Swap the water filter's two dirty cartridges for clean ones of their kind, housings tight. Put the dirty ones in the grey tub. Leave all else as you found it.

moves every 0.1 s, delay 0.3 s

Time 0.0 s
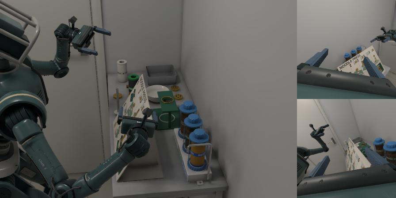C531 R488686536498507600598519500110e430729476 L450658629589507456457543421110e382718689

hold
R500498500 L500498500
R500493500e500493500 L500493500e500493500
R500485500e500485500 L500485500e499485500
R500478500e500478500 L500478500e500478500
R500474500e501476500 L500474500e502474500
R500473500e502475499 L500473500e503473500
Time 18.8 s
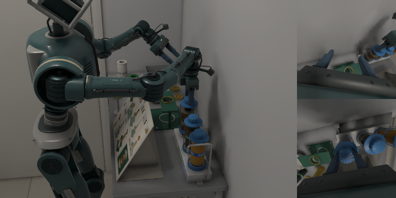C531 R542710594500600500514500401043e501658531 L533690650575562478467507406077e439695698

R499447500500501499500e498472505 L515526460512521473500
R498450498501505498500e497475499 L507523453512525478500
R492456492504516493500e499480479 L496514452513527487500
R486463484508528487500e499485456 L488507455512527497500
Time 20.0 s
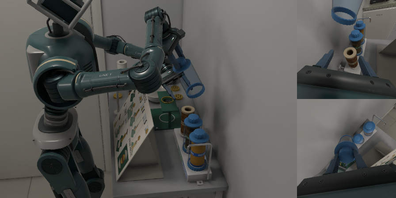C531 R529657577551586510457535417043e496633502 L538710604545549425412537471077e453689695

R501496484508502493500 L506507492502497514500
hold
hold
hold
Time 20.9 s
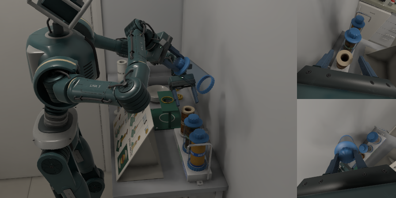C531 R527651561572567517462559429043e487636480 L542716595523564427404500471077e470687681

L502530491500508500500
L502534488500509500500
L502531489500506500500
L502521491500502500500
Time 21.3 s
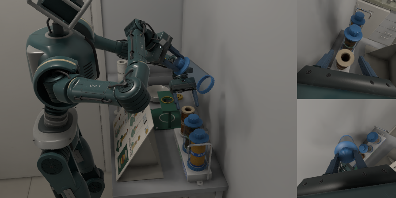C531 R527651561572567517462559429043e487636480 L542721594519564426403500475077e471689679

L501510495
L500503498
hold
L500500500500500500472
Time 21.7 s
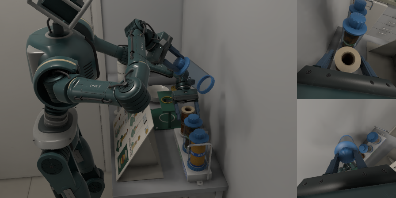C531 R527651561572567517462559429043e487636480 L543732590513564424402500483077e472693672

L500500500
hold
hold
hold
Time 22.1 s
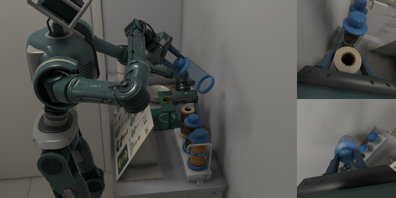C531 R527651561572567517462559429043e487636480 L543732590513564425402500482068e472694671

hold
hold
L500500500500500500490
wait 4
L500489500
L500478501
L501469507500498500500
L501469515500495500500
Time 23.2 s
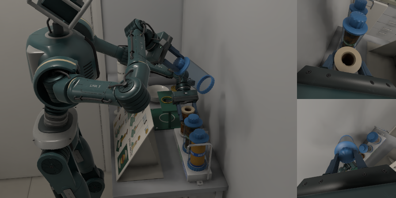C531 R527651561572567517462559429043e487636480 L543732589513564424402500482056e472694671

L502471529500491500500
L503474541500487500500
L504476550499484500500
R499499500 L503479554499482500500
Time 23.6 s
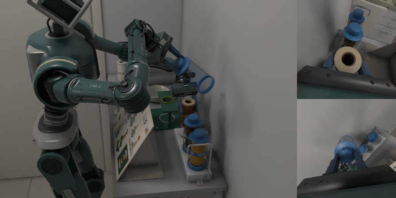C531 R527651561572567517462559429043e487636480 L543722592516564425402500479056e473690676

L501484557500482500500
L500489558500482500500
L499494559500481500500
L499497561500481500500
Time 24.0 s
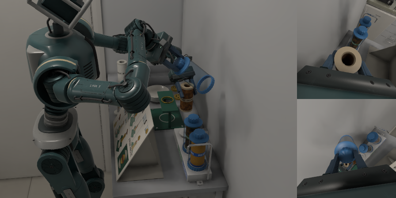C531 R527651561572567517462559429043e487636480 L544712612532564430409500458056e464684690

L498500561500482501500e467482524
L498502562500482501500
L497504562500481500500
L496505562500481500500
